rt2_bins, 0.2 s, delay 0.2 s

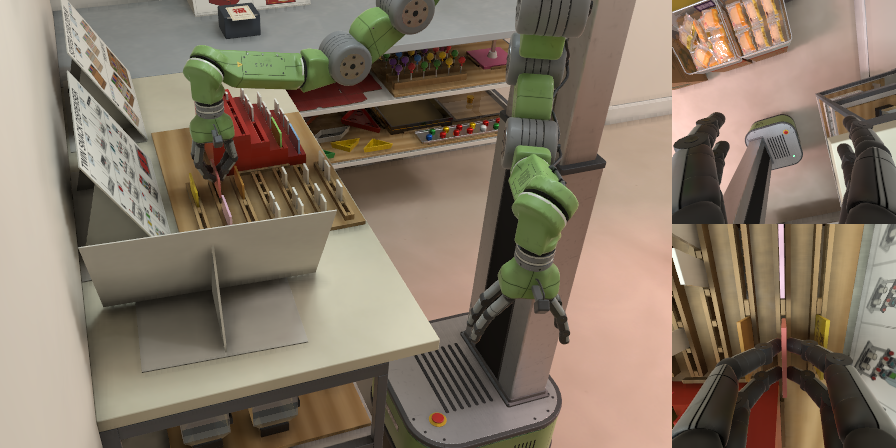R 627 -166 943, 0 0 -100, 100 1 0, 0, tips 18 -7 147, 18 8 146, -18 8 146, -18 -8 146. L 244 507 971, 0 0 -100, 95 -32 0, 126, tips 18 74 147, 18 -74 147, -18 -74 147, -18 74 147. Base. Camera 840 1282 1872, -26 -76 -60, -95 32 2

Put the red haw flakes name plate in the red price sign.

0 118 118 159 128 128 128 255 128 128 128 128 128 128 128 128 128 128 128 128 128 128 128 128 128 128 0 128 128 128 128 128 128 128 128 128 128 128 128 128 128 128
